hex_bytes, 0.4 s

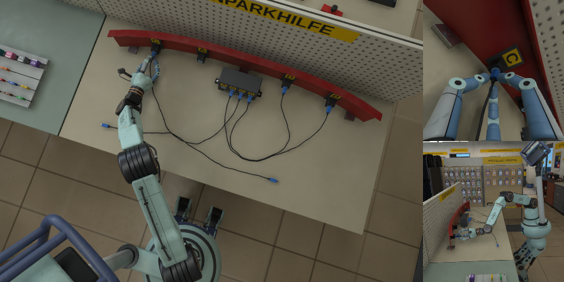R -254 1141 502, 30 22 93, 86 -47 -17, 17, tips 0 -17 147, 14 8 147, -14 8 146. Base. Camera 1193, 0 99 13, 100 0 0

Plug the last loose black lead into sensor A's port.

81480B77F800800800D4A8007CB80082A8177FD7D681E8057FC7FF802
